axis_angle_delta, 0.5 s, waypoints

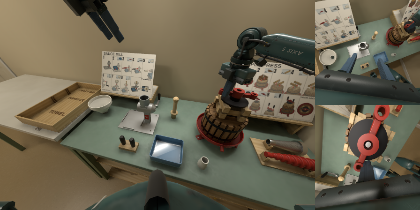R 508 -306 304, -2 0 -100, -94 -33 2, 0. L 501 135 523, 35 -35 -87, -71 -70 -1, 60. Base. Head 0 40. Camera 113 -1 564, 77 0 -64, 0 -100 0

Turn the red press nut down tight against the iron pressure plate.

right position: -0.7 0.2 0.4; rotation: 0.36 -0.86 0.37 0.8
left position: 0.2 0.1 -0.1; rotation: -0.53 0.84 -0.04 0.1
base: 0.0 0.0 0.1
head: -0.2 0.0
